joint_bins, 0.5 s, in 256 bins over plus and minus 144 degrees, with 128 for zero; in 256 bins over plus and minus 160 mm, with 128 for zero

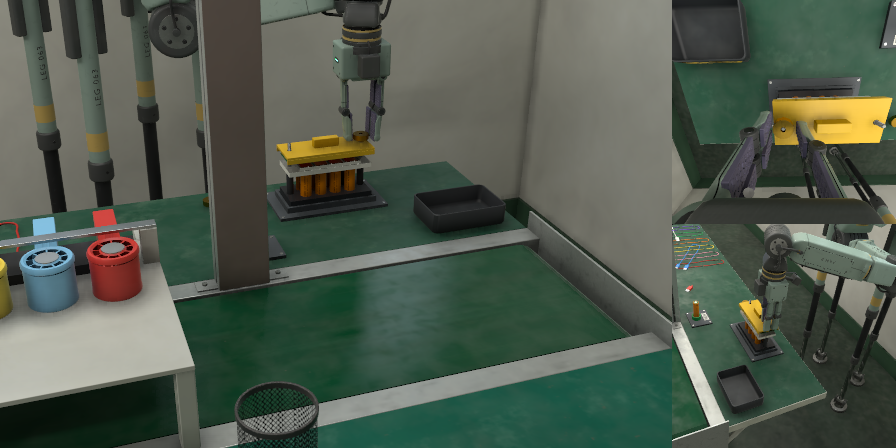R joints -53 100 76 100 77 102 157, 721 16 126, 0 0 -100, -45 -89 0, 31. Torso joints 547. Camera 1672 -971 633, -64 63 -45, 70 72 1

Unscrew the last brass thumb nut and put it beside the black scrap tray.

128 128 128 128 128 128 130 37 128
